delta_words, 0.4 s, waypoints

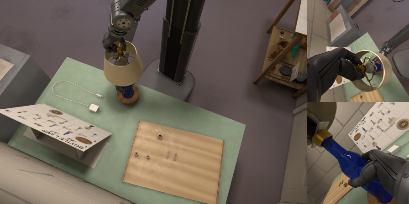R -109 996 503, 68 3 -73, -73 0 -68, 48, tips 12 7 104, 18 67 105, 3 67 105, -11 69 102, -24 73 92. L -116 698 516, 30 95 -7, 93 -31 -18, 20, tips 13 -21 105, 20 -53 106, 6 -55 106, -8 -34 56, -18 -33 50. Base. Camera 1126, 2 92 39, 100 -2 0

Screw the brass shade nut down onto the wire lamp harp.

R right 0 tipaway 0 close 14t501517499i499491499m500494499r500497499l499497501 L left 1 up 1 cw 16 close 18t501482494i498510496m499508496r500500498l500500498
